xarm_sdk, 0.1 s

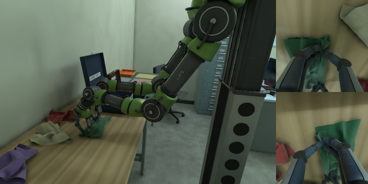R 650 -101 839, -5 2 -100, -100 0 5, 0, tips 0 -7 146, 12 8 148, -12 8 147. L 639 65 839, -5 -2 -100, 100 0 -5, 0, tips 0 9 146, 12 -9 147, -12 -7 148. Base. Camera 219 847 1356, 15 -94 -31, -98 -18 5
right.set_servo_cartesian([650.4, -100.7, 839.0, 177.0, 1.3, -90.0])
right.set_gripper_position(0)
right.move_thumb(0.0, -7.4, 146.1)
right.move_index(11.5, 7.8, 147.6)
right.move_middle(-11.5, 8.0, 147.2)
left.set_servo_cartesian([638.9, 65.4, 839.1, -177.1, 1.1, 90.3])
left.set_gripper_position(0)
left.move_thumb(0.0, 8.6, 146.4)
left.move_index(11.5, -8.9, 147.0)
left.move_middle(-11.5, -6.7, 147.7)
base.move(0.0, 0.0, 0.0)

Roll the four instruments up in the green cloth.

right.set_servo_cartesian([650.7, -100.8, 838.0, 177.0, 1.3, -90.0])
right.move_thumb(0.0, -1.4, 145.1)
right.move_index(11.5, 0.8, 146.6)
right.move_middle(-11.5, 2.8, 147.0)
left.set_servo_cartesian([638.9, 65.5, 838.1, -177.1, 1.0, 90.3])
left.set_gripper_position(3)
left.move_thumb(0.0, 6.6, 145.4)
left.move_index(11.5, -2.9, 147.0)
left.move_middle(-11.5, -0.4, 146.3)
base.move(-0.1, -0.1, 0.0)
